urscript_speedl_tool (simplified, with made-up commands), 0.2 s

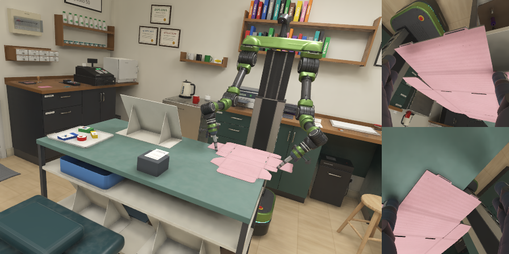R 210 544 1497, 17 93 33, -33 -26 91, 126, tips 0 -75 146, 12 74 147, -12 74 147. L 648 552 1306, -16 84 51, -82 18 -55, 126, tips 0 75 145, 12 -74 147, -12 -74 147. Base. Camera 1439, 4 29 96, 99 -12 0

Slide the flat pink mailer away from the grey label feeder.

right: speedl(in_tool([-0.018, 0.018, -0.064, 0.07, 0.18, -0.19]), a=5)
right: rq_move(35)
right: set_thumb([0.000, 0.051, 0.003])
right: set_index([0.000, -0.050, 0.000])
right: set_middle([0.000, -0.050, 0.000])
left: speedl(in_tool([-0.018, -0.005, -0.027, -0.08, -0.20, -0.07]), a=5)
left: rq_move(0)
left: set_thumb([0.000, 0.000, 0.000])
left: set_index([0.000, 0.000, 0.000])
left: set_middle([0.000, 0.000, 0.000])
set_base([0.000, 0.000, 0.00])
